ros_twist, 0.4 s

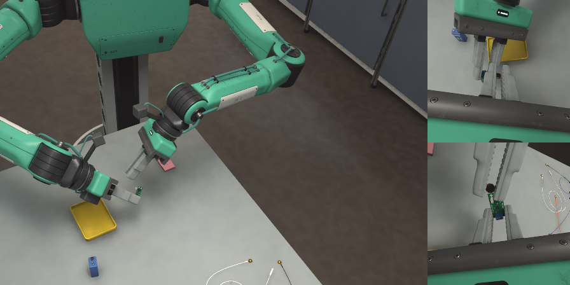R 689 -161 91, 21 77 -61, 79 24 57, 19. L 653 -151 141, 17 -67 -73, -97 2 -24, 8. Camera 1401 -312 1030, -63 30 -71, 35 93 9

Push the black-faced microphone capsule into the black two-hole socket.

right_twist: {linear: {x: 0.001, y: 0.001, z: -0.001}, angular: {x: 0.00, y: 0.00, z: 0.00}}
right_gripper: {position: 0.000}
left_twist: {linear: {x: 0.009, y: -0.003, z: -0.007}, angular: {x: 0.03, y: 0.07, z: -0.04}}
left_gripper: {position: 0.005}
